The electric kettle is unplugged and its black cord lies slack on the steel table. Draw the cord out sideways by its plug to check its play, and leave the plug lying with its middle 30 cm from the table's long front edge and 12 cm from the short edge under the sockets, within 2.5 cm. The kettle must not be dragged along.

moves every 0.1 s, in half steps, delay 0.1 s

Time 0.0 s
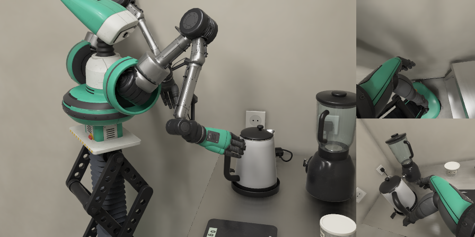C520 R536647594525559577594503466096t515488623i521606624m504606625r487607622l472604602e516554609 L497650699526594480508477403096t515512623i521394624m504394625r487393622l472396602e442542726

hold
R513494506500498500500t500506501i500494501m500494500r500494500l500496502
R531484514498496499500t500511501i500489501m500488500r500488500l500491504
R552472526496494500500t500511501i500488501m500488500r500488500
R569464536494492499500t500512500i500488500m500488500r500488500l500496502
R583458544494492499500t500502500i500499500m500499500r500494500l501495503
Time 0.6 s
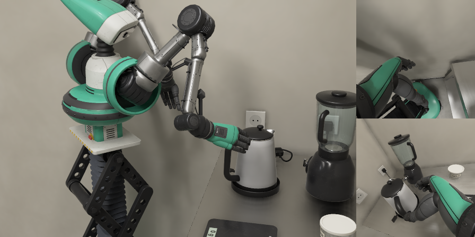C520 R543644598523560576595503470079t515499624i521593626m504594625r488594622l472596606e514552615 L498650699526594480508478403096t515512623i521394624m504394625r487393622l472396602e442542726

R590456550492490499500t501518500i500492500m500496500r500495500l501493503
R589458556491490500500t500503500i500498500m500497500r500498500l500493502e468486571
R588462562490490502500t500503500i500497500m500495500r500497500l500496501e466488559
R585470569490492502500t500506500i500497500e461480533
R582480577490492502500t501529495i500486499m500493499e461472504
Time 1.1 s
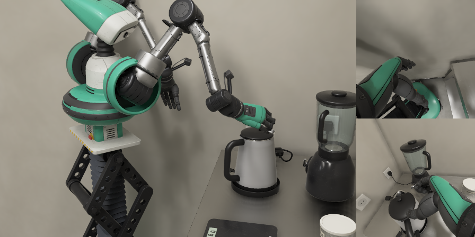C520 R565634611515566573598502479063t515509625i521587626m504588625r488587622l473588609e507548632 L498650699526594480508478403096t515512623i521394624m504394625r487393622l472396602e442542726

R575492582491492505500t500498500i500499500m500498500e469474490
R570502587490492507500e483486490
R564516591488494508500i500507500e498500505
R559528593488494508500e512514521
R552538594490494508500e521520516
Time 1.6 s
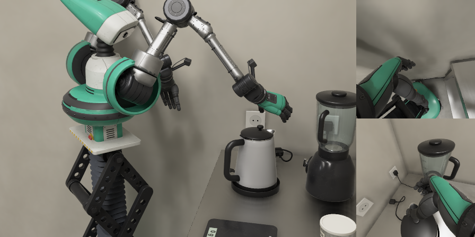C520 R582635633506573568599506486060t515510625i521585626m504585625r488586622l473588609e501545632 L497650699526594480508478403096t515512623i521394624m504394625r487393622l472396602e442542726

R545548593490494508500e528528520
R541556589490494508500
R535560586488494508500e531554562
R532568585488494508500e525568580
R526572587489496506500e520576582
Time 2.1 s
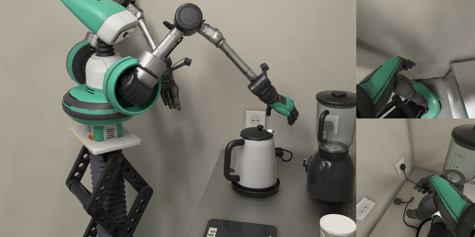C520 R593648655496579561599512491061t515509625i521585625m504585625r488586622l473588609e508553641 L498650699526594480508478403096t515512623i521394624m504394625r487393622l472396602e442542726

R523576585490496507500e519578570
R520578582490496507500e516576558
R518582576490496507500e515578549
R513586572491496505500e515578540
R510584564492496503500e513574530
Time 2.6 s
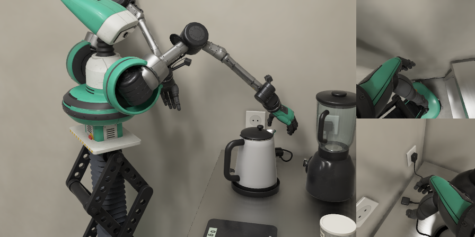C520 R598668676489584553598517494061t515509625i521585625m504585625r488586622l473588609e513572658 L497650699526594480508477403096t515512623i521394624m504394625r487393622l472396602e442542726

R506578553492498503500
R506566540493498501500
R503550528
R502530514498500499500
R500512504
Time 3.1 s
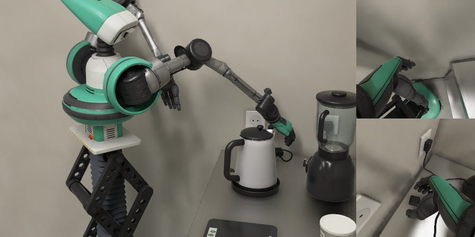C520 R600685687486586548598519495061t515509625i521585625m504585625r488586622l473588609e515588663 L498650699526594480508477403096t515512623i521394624m504394625r487393622l472396602e442542726

R500502500
hold
Rm500499500l500499500
R501510498t500505500i500495500m500495500r500495500l500495500
R501528498t500504500l500495500
R502546496t500504500i500495500m500496500r500495500l500496500
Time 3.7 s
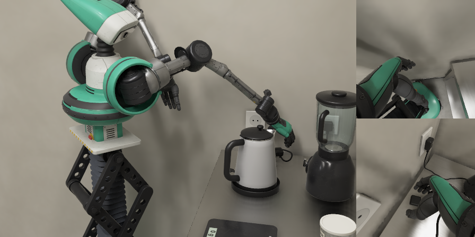C520 R600686688486587548598519495059t515509625i521584625m504583625r488585622l473586609e516590663 L497650699526594480508477403096t515512623i521394624m504394625r487393622l472396602e442542726

R503554497i500499500m500499500r500496500l500497500
R505548498t500508499i500496500m500498500
R504536500500500500500t500503500i500497500m500497500r499500500l500498500
R502520501t500507500i500492500m500492500r500501500l500493500
R500510500t500504500i500495500m500493500l500495500
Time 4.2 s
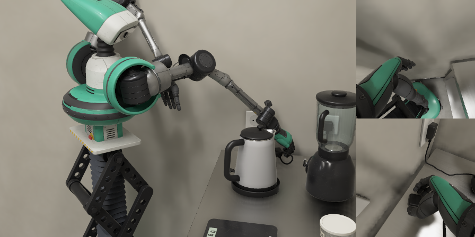C520 R601697687486587548598519495046t515517624i521577625m504579625r487579622l473580609e519599662 L498650699526594480508477403096t515512623i521394624m504394625r487393622l472396602e442542726

Ri500495500m500495500l500495500
Rt500501500i500499500m500499500l500494500
Rt500509498i500496499m500498499r500499500
Rt501517496i500492498m500495498r500498500
R500500500t501520495i500490498m500494498r500497500
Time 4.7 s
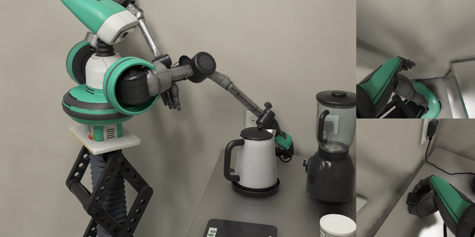C520 R601699687486587548598519495036t516521624i521571625m504573626r488580622l473571609e519600662 L497650699526594480508477403096t515512623i521394624m504394625r487393622l472396602e442542726

Rm500493498
Rt500518496i499489498m500491498r500497499l500498500
R499494497500506500500r500497499
R501486494500514500500
R502480490500522500500i500489497r500498500
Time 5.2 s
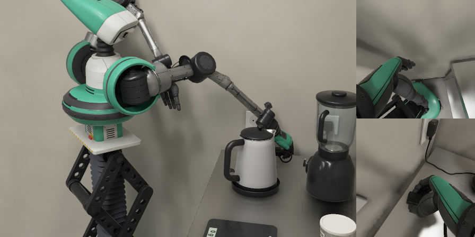C520 R601699687486587548598519494032t516524624i521570625m504573625r488575621l473568609e519600662 L498650699526594480508477403096t515512623i521394624m504394625r487393622l472396602e442542726

R505478485500526500500
R505480478500530500500
R508484473500534500500r500498500
R510488467500536500500
R511492466500536500500
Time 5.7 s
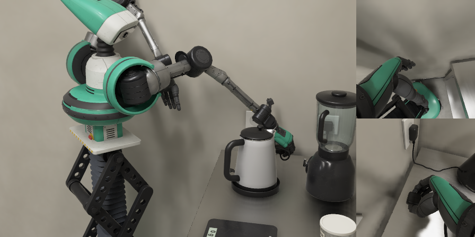C520 R603694682498587550594519471032t516524624i521569625m503573626r488573621l473568609e516595665 L497650699526594480508477403096t515512623i521394624m504394625r487393622l472396602e442542726

R511498466500536500500
R509502467500536500500
R509506467500536500500
R509508467500536500500r500499500e487520514
R509510471500534500500e484534521
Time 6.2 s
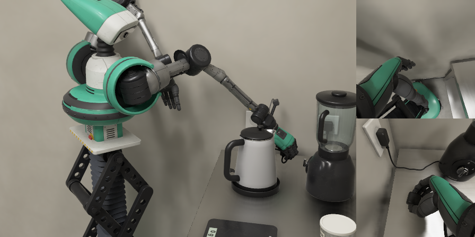C520 R606694674514587548580519443032t516524624i521569625m503573626r488572621l473568609e514594666 L498650699526594480508477403096t515512623i521394624m504394625r487393622l472396602e442542726

R507510475500530500500t501521494i500489497r500499500l500498500e481538522
R507512479500524500500e486538516
R506514481502518501500e496526505
R505516485e504514495
R503514488e508508493
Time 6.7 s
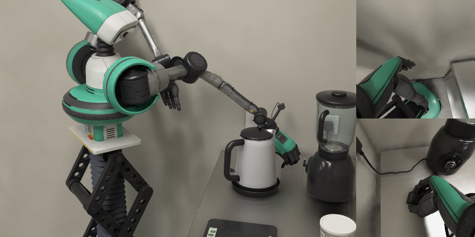C520 R609697667524587543564519426032t516524624i521570625m504573626r488571621l473566609e512602669 L498650699526594480508477403096t515512623i521394624m504394625r487393622l472396602e442542726

Re507502494
hold
hold
hold
R500502500t501520495r500499500
